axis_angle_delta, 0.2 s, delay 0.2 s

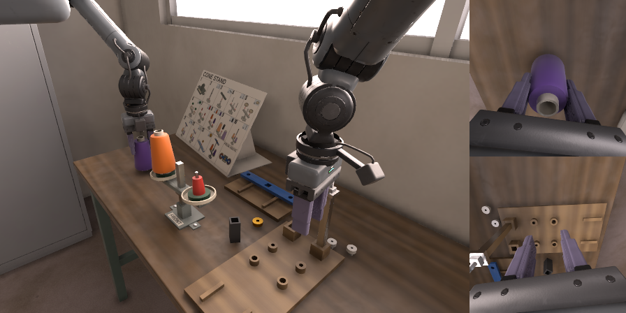R 349 -336 190, 0 0 -100, -98 -21 0, 40. L 301 319 84, 0 0 -100, 98 -22 0, 50. Base. Camera -9 -592 528, 54 70 -46, 80 -61 1

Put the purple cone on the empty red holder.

right position: 0.0 0.0 0.0
left position: 1.3 -4.7 7.0; rotation: -0.51 -0.05 0.86 1.9; gripper: 4.0
base: 0.0 0.0 0.0
